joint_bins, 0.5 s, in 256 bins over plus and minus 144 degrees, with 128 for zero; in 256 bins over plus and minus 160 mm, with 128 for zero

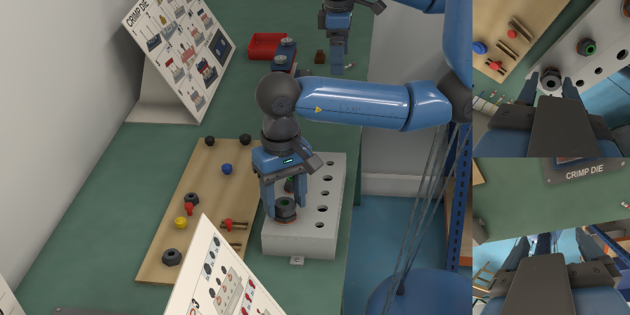R joints -14 -16 130 0 -114 14, 315 -158 130, 0 0 -100, 0 -100 0, 94. L joints 18 -7 112 0 -105 -73, 371 313 75, 0 0 -100, -82 -57 0, 50. Torso joints 810. Base. Camera 181 1307 857, 22 -80 -55, -97 -21 -8

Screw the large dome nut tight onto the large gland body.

128 128 128 128 128 128 255 128 128 128 128 128 184 137 128 128 128 128
